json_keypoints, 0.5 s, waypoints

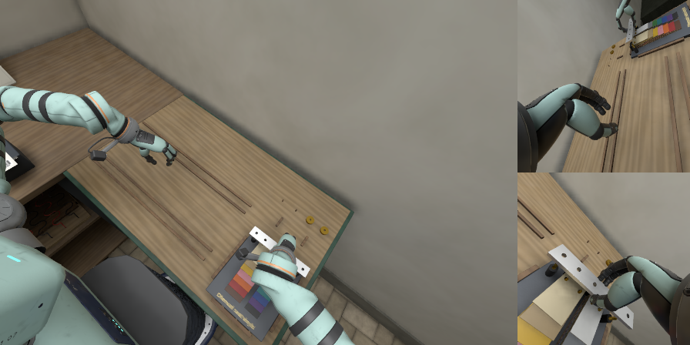R 438 -208 948, -2 0 -100, 100 0 -2, 23, tips 12 23 104, 20 58 105, 6 58 105. L 403 198 1021, 0 0 -100, -71 71 0, 25, tips 13 -21 104, 20 -58 105, 5 -58 105. Base. Camera 242 -193 1599, 47 24 -85, 61 -79 11
{"right": {"points": [439.5, -208.3, 1068.4, 416.2, -208.2, 948.8, 459.0, -208.2, 948.1], "thumb": [12.2, 22.8, 104.3], "index": [20.4, 58.0, 104.9], "middle": [5.6, 58.4, 104.8]}, "left": {"points": [402.6, 198.4, 1140.8, 386.7, 214.1, 1020.8, 418.3, 182.4, 1020.8], "thumb": [12.6, -20.9, 104.1], "index": [19.7, -58.4, 105.2], "middle": [5.5, -58.3, 105.3]}, "base": [0.0, 0.0, 0.000]}

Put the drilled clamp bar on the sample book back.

{"right": {"points": [437.5, -207.9, 1054.4, 423.6, -208.2, 934.4, 451.6, -208.2, 934.5], "thumb": [14.4, 40.1, 98.6], "index": [19.1, 49.4, 102.4], "middle": [5.0, 50.6, 102.0]}, "left": {"points": [402.6, 198.8, 1140.7, 386.3, 214.5, 1020.7, 418.3, 183.0, 1020.7], "thumb": [12.5, -21.0, 104.1], "index": [20.6, -58.7, 105.2], "middle": [5.4, -58.3, 105.3]}}
